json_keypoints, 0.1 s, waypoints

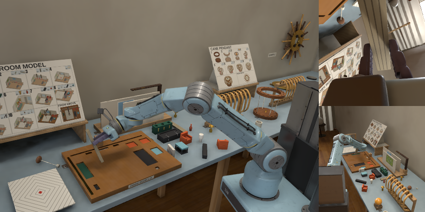R 739 -223 113, 89 24 -40, -12 95 30, 26. Base. Camera 794 752 702, -29 -87 -40, -96 29 7
{"arm": {"points": [632.9, -251.5, 161.1, 742.0, -245.3, 106.3, 736.5, -201.3, 120.1]}, "base": [0.0, 0.0, 0.000]}

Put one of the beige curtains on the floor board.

{"arm": {"points": [626.5, -252.1, 183.8, 715.8, -224.9, 107.8, 714.5, -206.5, 115.5]}, "base": [-0.4, -0.2, 0.001]}
